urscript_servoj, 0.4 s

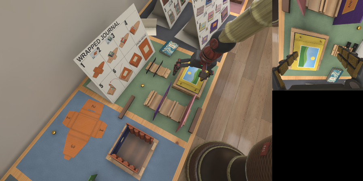R joints 14 43 13 104 17 10 36, 613 -133 73, 19 0 -98, 90 40 17, 132. Torso joints 335. Base. Camera 551 351 747, 29 -34 -89, -79 -61 -3
servoj([0.2483, 0.7418, 0.2310, 1.8174, 0.2915, 0.1670, 0.6280])
rq_move(0)
set_torso([0.335])
set_base([0.000, 0.000, 0.0000])

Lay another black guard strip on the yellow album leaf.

servoj([0.2727, 0.4557, 0.7642, 1.5078, 0.9394, 0.1570, -0.2582])
set_base([0.000, 0.000, -0.0001])
